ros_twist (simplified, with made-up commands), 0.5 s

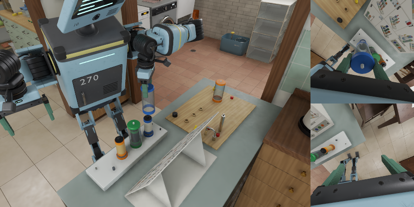R 391 -332 1183, 0 0 -100, 0 -100 0, 110. L 380 116 1123, 0 0 -100, 69 -72 0, 59. Base. Camera 1023 -263 1650, -65 42 -63, 56 83 -2

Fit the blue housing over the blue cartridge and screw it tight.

right_twist: {linear: {x: 0.000, y: 0.000, z: 0.000}, angular: {x: 0.00, y: 0.00, z: 0.00}}
right_gripper: {position: 0.110}
left_twist: {linear: {x: -0.002, y: -0.012, z: -0.013}, angular: {x: 0.00, y: 0.00, z: 0.07}}
left_gripper: {position: 0.047}
cmd_vel: {linear: {x: 0.000, y: 0.000}, angular: {z: 0.000}}
